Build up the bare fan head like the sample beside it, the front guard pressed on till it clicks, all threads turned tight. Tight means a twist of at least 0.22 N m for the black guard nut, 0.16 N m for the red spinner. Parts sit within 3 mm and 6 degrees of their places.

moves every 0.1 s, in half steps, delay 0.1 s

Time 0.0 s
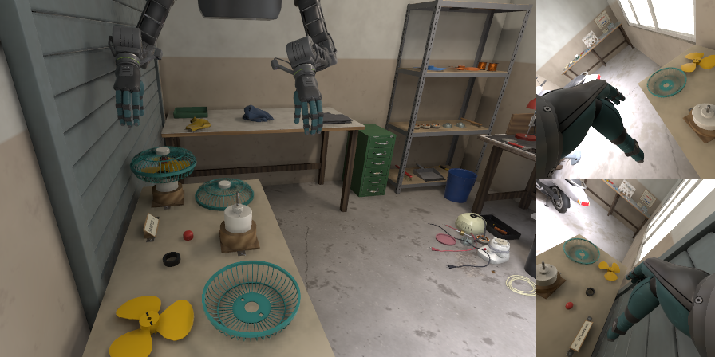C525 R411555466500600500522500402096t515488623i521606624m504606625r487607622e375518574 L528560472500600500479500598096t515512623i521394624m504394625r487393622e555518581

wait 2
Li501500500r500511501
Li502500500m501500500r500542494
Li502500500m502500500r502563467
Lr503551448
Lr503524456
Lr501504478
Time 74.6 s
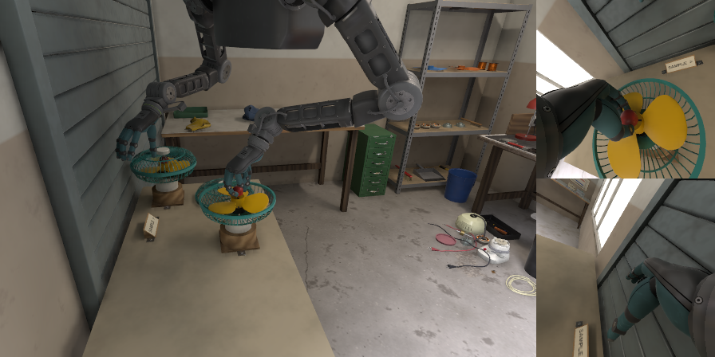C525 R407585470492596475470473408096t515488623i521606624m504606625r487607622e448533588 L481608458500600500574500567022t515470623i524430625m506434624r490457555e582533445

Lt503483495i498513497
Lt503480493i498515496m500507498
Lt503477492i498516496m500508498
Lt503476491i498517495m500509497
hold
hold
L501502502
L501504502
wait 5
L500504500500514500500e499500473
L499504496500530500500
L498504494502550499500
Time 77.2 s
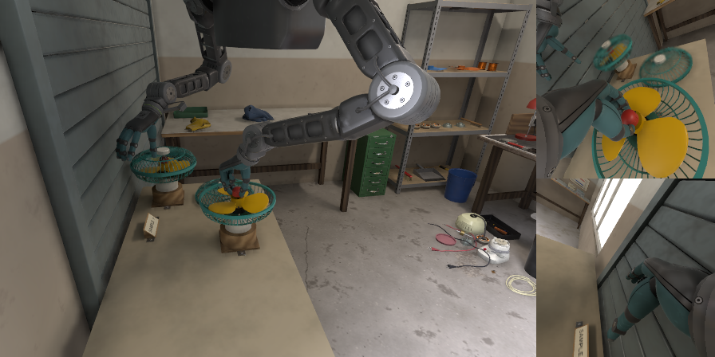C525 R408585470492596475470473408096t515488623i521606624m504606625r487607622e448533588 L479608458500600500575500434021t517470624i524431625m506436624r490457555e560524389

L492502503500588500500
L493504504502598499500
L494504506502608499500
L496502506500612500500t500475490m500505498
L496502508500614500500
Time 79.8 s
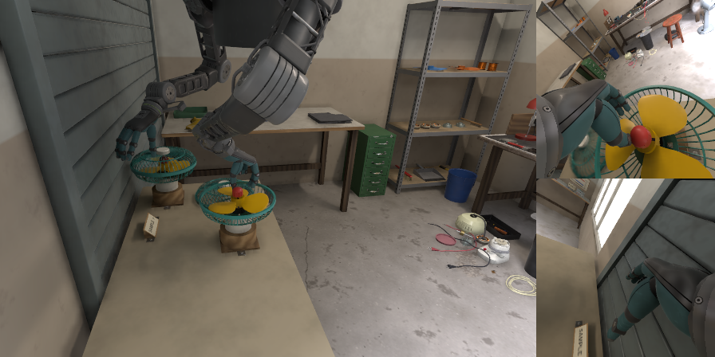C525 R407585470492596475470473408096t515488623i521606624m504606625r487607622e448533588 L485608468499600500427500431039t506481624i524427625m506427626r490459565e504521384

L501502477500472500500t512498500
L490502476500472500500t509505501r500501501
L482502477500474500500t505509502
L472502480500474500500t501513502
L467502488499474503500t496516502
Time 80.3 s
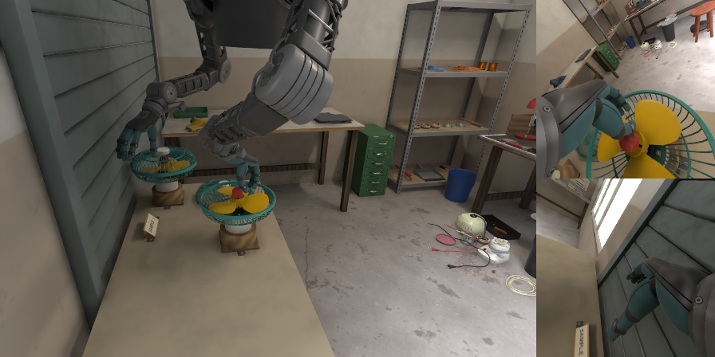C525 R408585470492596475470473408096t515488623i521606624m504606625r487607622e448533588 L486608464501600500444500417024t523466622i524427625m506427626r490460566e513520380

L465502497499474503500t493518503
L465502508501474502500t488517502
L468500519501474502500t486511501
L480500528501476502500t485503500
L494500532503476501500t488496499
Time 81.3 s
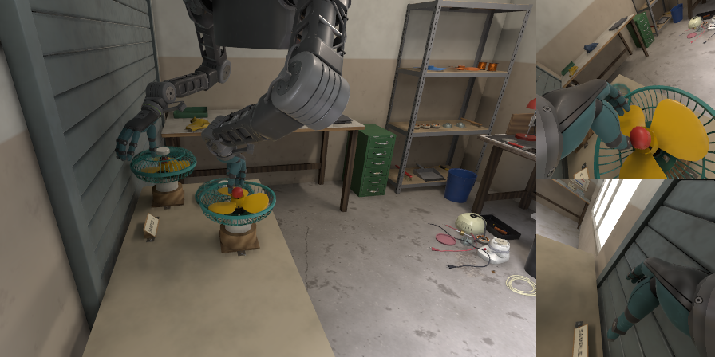C525 R407585470492596475470473408096t515488623i521606624m504606625r487607622e448533588 L478608469499600499486499401045t503487623i524427625m506427626r490460566e520523380

L520500485501474497500t514492501
L514502472499472498500t514499502
L503504465497472499500t512507502
L494506462498474501500t509513503
L480506466498474501500t503518503
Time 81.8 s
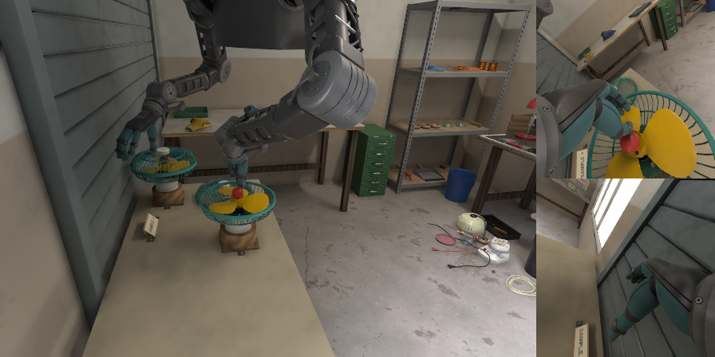C525 R407585470492596475470473408096t515488623i521606624m504606625r487607622e448533588 L482608467501600500509500400022t518463622i524427625m506427626r490460566e531521379

L470506472499474503500t497521503
L463504485499474503500t494521503
L461502496501474502500t491514501
L466498513501476502500t491505500
L473498521501476502500t490498500
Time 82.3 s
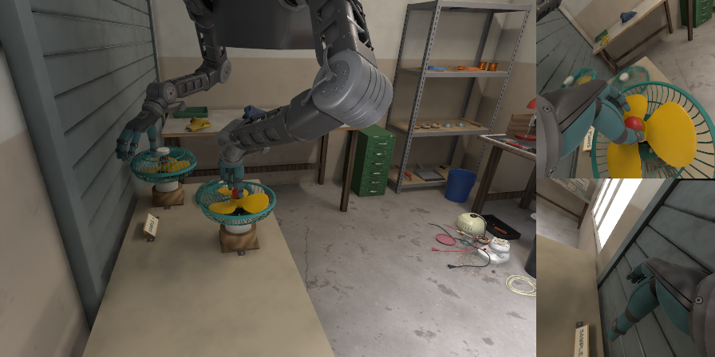C525 R407585469492596475470473408096t515488623i521606624m504606625r487607622e448533588 L476608462501600500531499405048t526490625i524427625m506427626r490460566e536522379

L482498529501476502500t488491500
L491498530501474502500t490485500
L503498528500474500500t496481499
L516498522502474499500t504482499
L524500509502474499500t509486500
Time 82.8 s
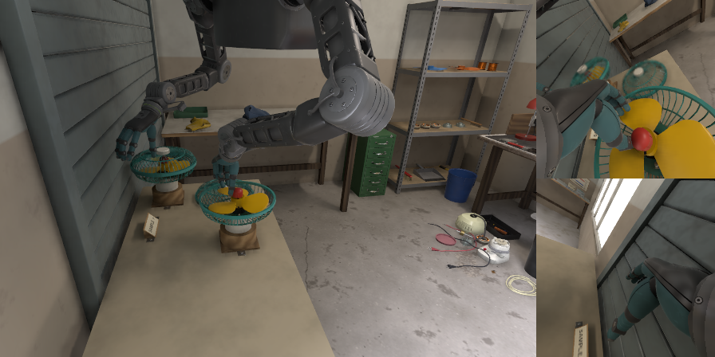C525 R407585470492596475470473408096t515488623i521606624m504606625r487607622e448533588 L472608467500600499551499414046t503487624i524427625m506427626r490460566e541528385

L532502494500474500500t511493500
L529504480498474501500t511500501
L523504469500474500500t510507502
L515504461499474498500t507513503
L504506454497472499500t502518504
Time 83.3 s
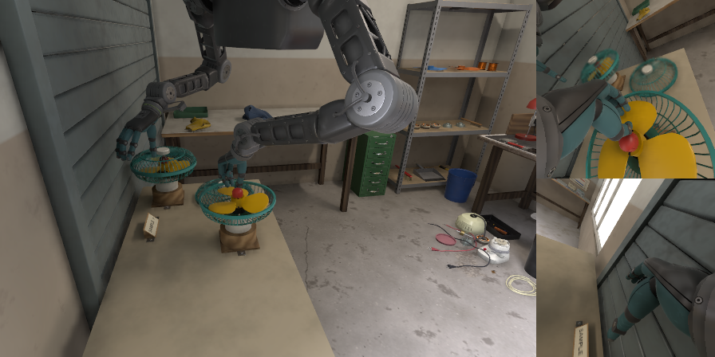C525 R407585470492596475470473408096t515488623i521606624m504606625r487607622e448533588 L477608467500600501568501427021t517463621i524427625m506427626r490460566e553527389

L489506455496474501500t496520504
L474504460496474501500t492521504
L461504471498474501500t490516502
L458500493501474502500t489505500
L465500508501476502500t490499499
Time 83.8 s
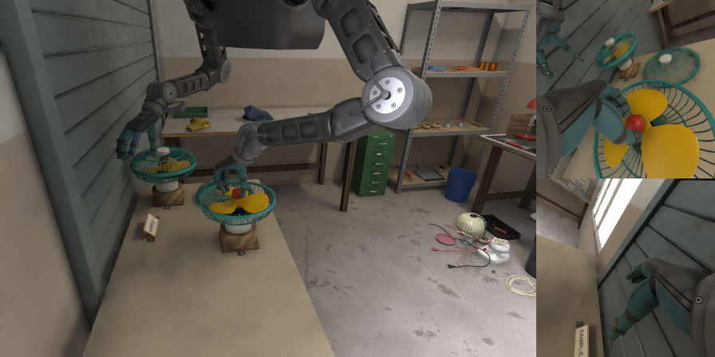C525 R407585469492596475470473408096t515488623i521606624m504606625r487607622e448533588 L474608458500600500583500445047t521489625i524427625m506427626r490460566e559527392

L470498516498476501500t492493499
L476498523498474501500t496490500
L490498528500474500500t500490500
L509500527500474500500t504491500
L522500522500474500500t507494500
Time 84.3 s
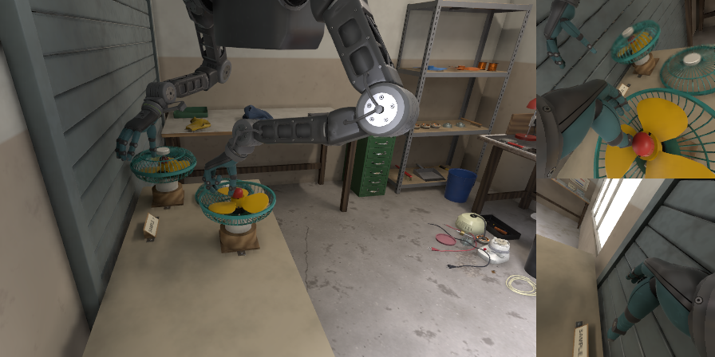C525 R407585470492596475470473408096t515488623i521606624m504606625r487607622e448533588 L467608461500600500593500464042t506484624i524427625m506427626r490460566e561534402

L535502511500474500500t509498501
L542502501500476500500t509503501
L544504486500474500500t507508502
L537504473500474500500t503513502
L527504460497474499500t498515502
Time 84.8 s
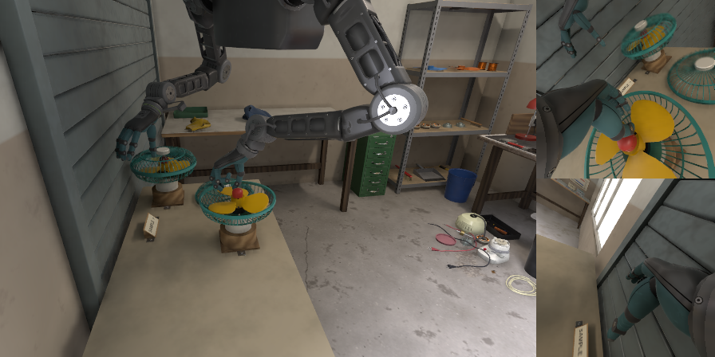C525 R407585470492596475470473408096t515488623i521606624m504606625r487607622e448533588 L474608464500600501599501486026t520468623i524427625m506427626r490460566e571533411

L510502454497476499500t494514501e517486501
L494502456498476501500t491509501e505496503
L479500463498476501500t492503500e497506509
L469500477498474501500t496499500
L464500487500474500500t499495500
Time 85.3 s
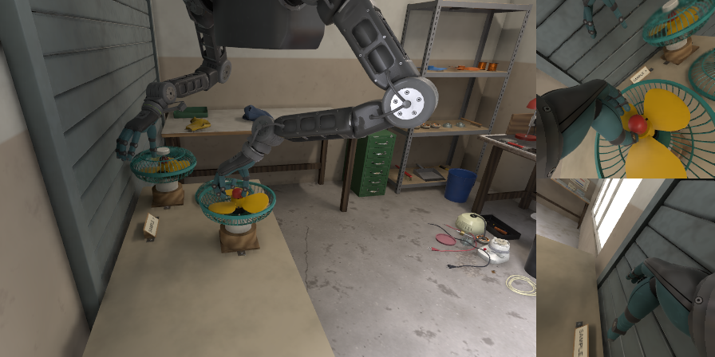C525 R407585470492596475470473408096t515488623i521606624m504606625r487607622e448533588 L475608454500600500600500508044t515486625i524427625m506427626r490460566e575531412

L466500499500474500500t501494500
L470498510500476500500t503493500
L480500521500476500500t504494499
L494500527500474500500
L509500528500474500500t503499500
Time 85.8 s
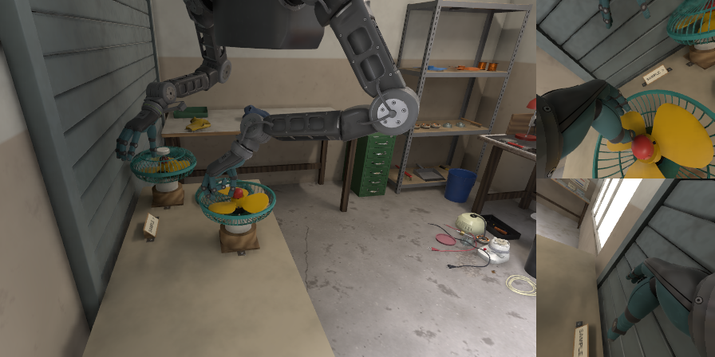C525 R407585470492596475470473408096t515488623i521606624m504606625r487607622e448533588 L468608454500600500595500530037t514479624i524427625m506427626r490460566e572538423

L523500526498476501500
L535502518498476501500t501503500
L543502509499476498500t499505501
L545502496499476498500t497508501e526484515
L541502484499476498500t494509501
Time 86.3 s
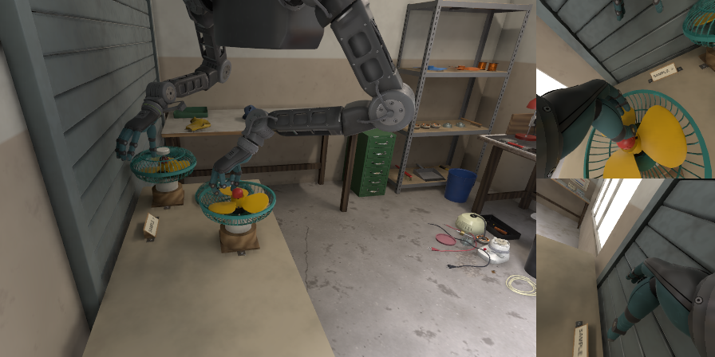C525 R407585470492596475470473408096t515488623i521606624m504606625r487607622e448533588 L473608460500600500586500551031t521473623i524427625m506427626r490460566e576537435

L533502485497476499500t492509501
L522500495498476501500t491505500
L508500504500484500500t496501500
Lt500498500
L499500498500500500500t502497500
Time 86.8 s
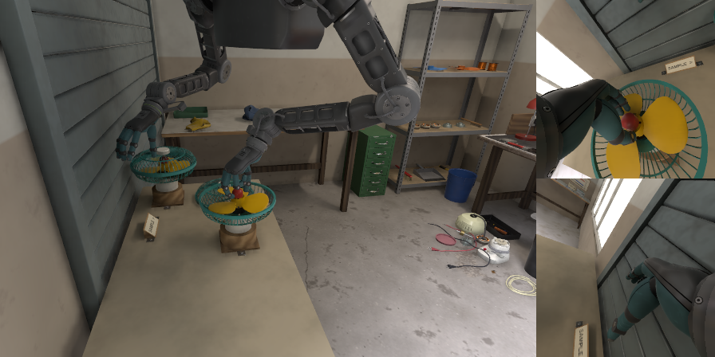C525 R407585470492596475470473408096t515488623i521606624m504606625r487607622e448533588 L480608458500600500574500567041t513483624i524427625m506427626r490460566e580535440

hold
Lt501493500i500505500m500505500
Lt500489500i500511500
Lt500493500m500506500
Lt500501500i500505500m500506500
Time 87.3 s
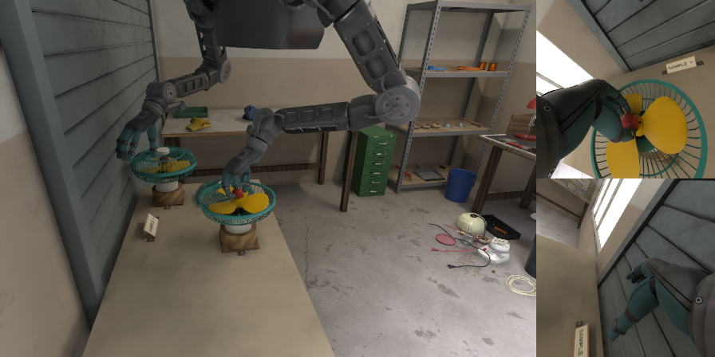C525 R407585470492596475470473408096t515488623i521606624m504606625r487607622e448533588 L480608458500600500574500567030t515476625i524431625m506431626r490460566e580535440

Lt500497499i500502499m500501499
Lt502484496i499507498m500505498r500499498
Lt503471491i498512496m500509495r500500497
Lt504464486i497517494m500514494r500500497
Lt503469489i497516495m500511495r500500497
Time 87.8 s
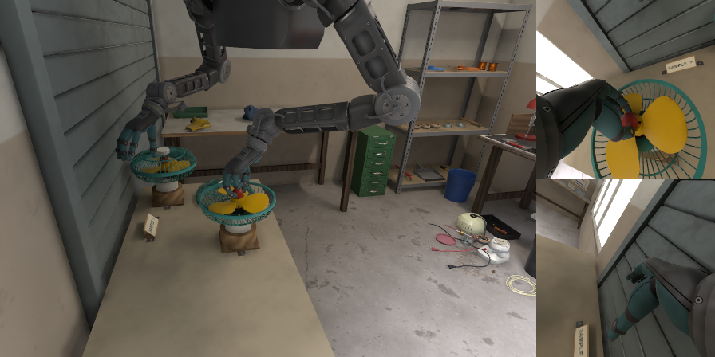C525 R407585470492596475470473408096t515488623i521606624m504606625r487607622e448533588 L480608458500600500574500567024t515473624i524434625m506435624r490460565e580535440

L499500498500508500500t502475492i498514496m500509497r500500497
L499500498500516500500t503471490i498516495m500511496r500500497
L497500499500530500500t502474491i498514496m500509497r500500497
L497500499500540500500t501471489i498515495m500510496r500499497
L497500499500552500500t501468487i497517494m499511495r500499497
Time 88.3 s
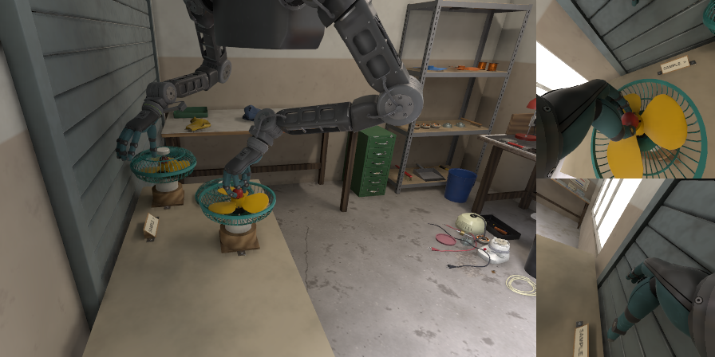C525 R407585470492596475470473408096t515488623i521606624m504606625r487607622e448533588 L480608458500600500581500558023t516473625i524434625m506436624r490460560e580534436

L496500501500562500500t501466486i497518494m499512494e490486413
L496500501500566500500r500499498
L496500499503564501500t498467487m501511495
L496500501503550501500r500499499
L497500503502536499500t494467487r500499499
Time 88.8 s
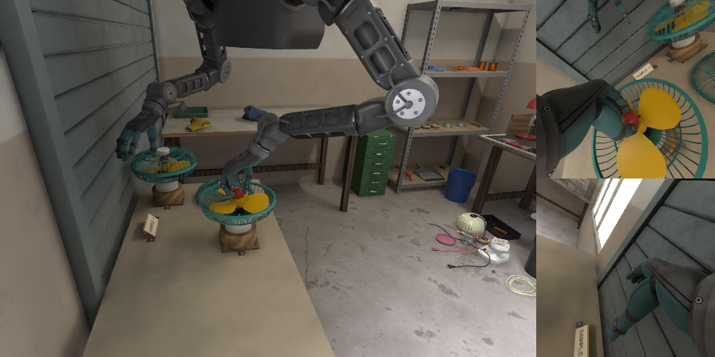C525 R408585470492596475470473408096t515488623i521606624m504606625r487607622e448533588 L480608458500600499599500512022t521473624i523434625m505438624r490458556e578531416

L497500503500526500500
L499500503500494500500t493467487
hold
Lt494467486m500508496
hold
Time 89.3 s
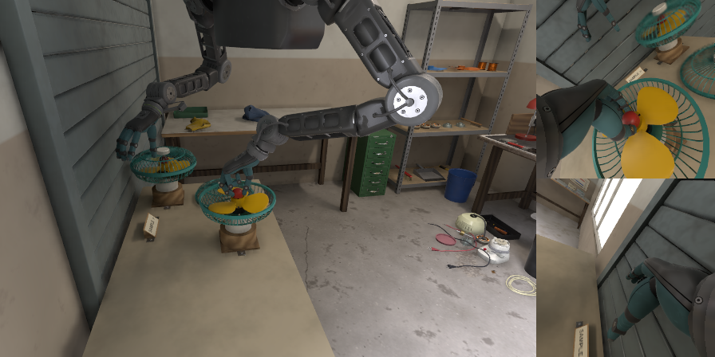C525 R408585470492596475470473408096t515488623i521606624m504606625r487607622e448533588 L479608458500600499600500502022t518472624i523433626m506438624r490457555e577530412

hold
L499500503500508500500t495468487m500509496
L499500503500514500500
L499500503502518499500
L499500503502518499500
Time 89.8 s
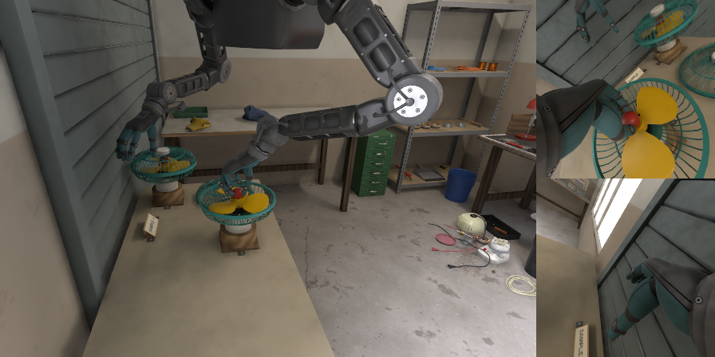C525 R407585470492596475470473408096t515488623i521606624m504606625r487607622e448533588 L479608458500600499600500498021t518472624i523433626m505438624r490457555e577529411

Lt493469487
hold
Lt493469487m501507497
hold
Lt493470488m501506497
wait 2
L501498504t497485496i500510498m500503499
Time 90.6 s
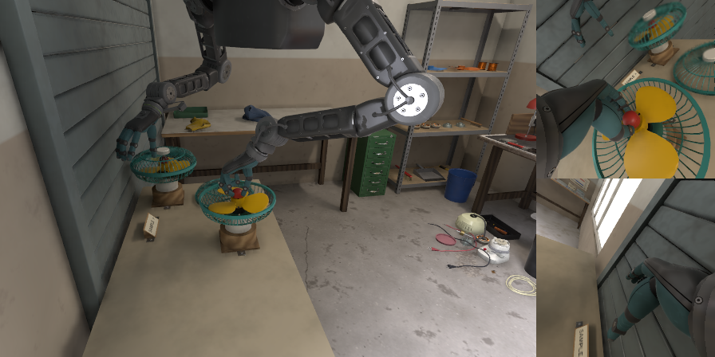C525 R407585470492596475470473408096t515488623i521606624m504606625r487607622e448533588 L479608457500600499600500491021t514472624i523433626m506439624r490457555e575529408

Lt501500500i500501500m499500500
L499496504t501502500i500498500m500498500
L499492504t501504500i499496500m500496500
L499480504t500510499i500490499m501488500r500501503
L500468506500502500500t500523499i500479499m501473500r500502506
L495466523500504500500i500483500m501476501r500503507
L489472548500506500500t500513500m500486501r500501506
